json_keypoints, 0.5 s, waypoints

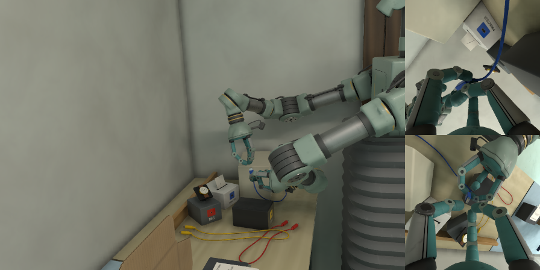R 534 -52 210, -25 19 -95, 16 97 16, 11, tips 0 -26 139, 6 2 144, -7 3 144. L 522 -53 136, 93 -33 -17, -7 30 -95, 15, tips 0 -27 100, 9 -3 131, -9 -3 131. Base. Camera 338 1173 625, 28 -93 -24, -96 -26 -8
{"right": {"points": [563.8, -75.7, 323.9, 531.8, -67.4, 207.5, 536.6, -37.5, 212.4], "thumb": [0.0, -25.9, 138.9], "index": [6.5, 2.1, 143.9], "middle": [-6.8, 2.5, 144.2]}, "left": {"points": [411.0, -13.4, 156.2, 521.1, -48.2, 119.5, 523.4, -58.5, 152.7], "thumb": [0.0, -27.5, 100.1], "index": [9.3, -3.2, 131.4], "middle": [-8.6, -2.6, 130.8]}, "base": [0.0, 0.0, 0.000]}

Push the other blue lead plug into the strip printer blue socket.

{"right": {"points": [572.5, -56.9, 316.8, 533.6, -61.7, 201.7, 539.0, -23.9, 204.7], "thumb": [0.0, -35.7, 146.4], "index": [6.0, 3.6, 146.0], "middle": [-6.4, 3.5, 146.3]}, "left": {"points": [411.5, -8.9, 157.4, 521.0, -47.9, 125.6, 523.1, -52.6, 145.4], "thumb": [0.0, -27.6, 101.0], "index": [3.3, -2.5, 128.4], "middle": [-2.5, -1.4, 127.5]}}
